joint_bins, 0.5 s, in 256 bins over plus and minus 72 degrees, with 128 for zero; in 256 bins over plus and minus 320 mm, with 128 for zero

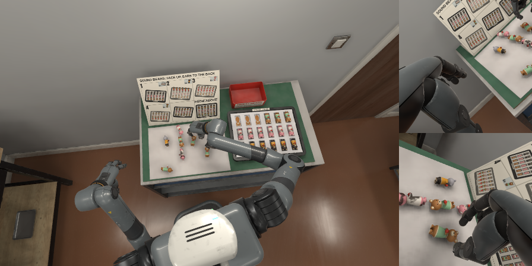R joints 15 52 -40 115 43 -51 10, 523 -157 964, 1 1 -100, 77 64 1, 16, tips 17 23 123, 26 69 125, 6 43 75, -13 40 67. L joints -2 2 6 144 22 -109 -19, 419 249 1111, 0 -1 -100, -89 45 0, 96, tips 17 13 122, 29 -106 123, 6 -107 125, -18 -107 121. Torso joints 812. Base. Camera 129 -19 2093, 33 -13 -93, -39 -92 -1

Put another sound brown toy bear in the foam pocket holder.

127 120 122 124 117 130 132 44 128 128 128 128 128 128 128 128 128 128 128 128 128 128 128 128 128 128 128 255 128 128 128 128 128 128 128 128 128 128 128 128 128 128 128 128
